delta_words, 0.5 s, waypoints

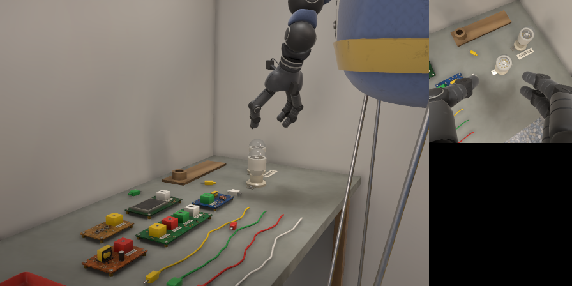R 164 189 1256, -20 88 44, 87 -5 48, 79, tips 0 -52 176, 15 50 178, -15 50 178. Base. Camera 408, 0 20 98, 100 -2 0

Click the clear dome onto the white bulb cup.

R right 4 up 10 near 14 tipaway 0 open 1t500500500i500500500m500500500 B500500500
